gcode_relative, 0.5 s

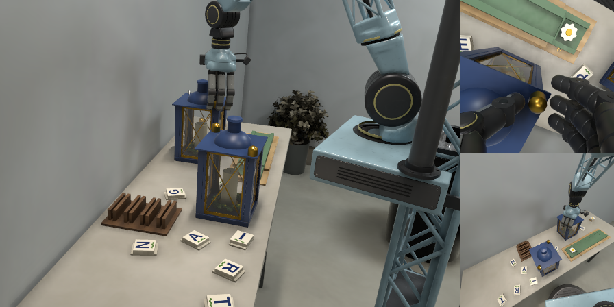R 609 -51 234, 0 0 -100, -65 76 0, 34, tips 0 -29 176, 30 27 178, 0 28 179, -30 28 178. Camera -131 1209 651, 44 -81 -38, -87 -50 7

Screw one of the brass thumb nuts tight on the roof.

G91 G1 X-0.1 Y0.7 Z0.5 A0.0 B0.0 C0.7 S24.5
M100 (thumb) 0.0 4.4 0.1
M100 (index) 0.0 -5.3 -0.1
M100 (middle) 0.0 -7.0 -0.6
M100 (ring) 0.0 -3.4 -0.3
